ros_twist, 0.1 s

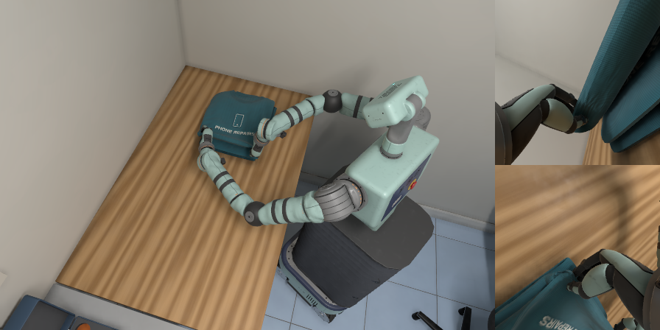R 509 131 879, 58 -41 -71, -29 71 -65, 3, tips 12 31 104, 18 47 105, 3 48 105. L 712 247 879, 70 -20 -69, -46 61 -64, 2, tips 14 -34 103, 19 -49 105, 3 -48 106. Base. Camera -64 803 2061, 37 -41 -83, -69 -72 5

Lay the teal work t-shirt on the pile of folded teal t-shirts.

right_twist: {linear: {x: -0.025, y: 0.034, z: -0.050}, angular: {x: -0.08, y: 0.04, z: -0.03}}
right_gripper: {position: 0.000}
right_thumb: {thumb_x: 0.000, thumb_y: 0.000, thumb_z: 0.000}
right_index: {index_x: 0.000, index_y: 0.000, index_z: 0.000}
right_middle: {middle_x: 0.000, middle_y: 0.000, middle_z: 0.000}
left_twist: {linear: {x: -0.026, y: 0.035, z: -0.042}, angular: {x: -0.03, y: 0.01, z: -0.03}}
left_gripper: {position: 0.000}
left_thumb: {thumb_x: 0.000, thumb_y: 0.000, thumb_z: 0.000}
left_index: {index_x: 0.000, index_y: 0.000, index_z: 0.000}
left_middle: {middle_x: 0.000, middle_y: 0.000, middle_z: 0.000}
cmd_vel: {linear: {x: 0.000, y: 0.000}, angular: {z: 0.00}}
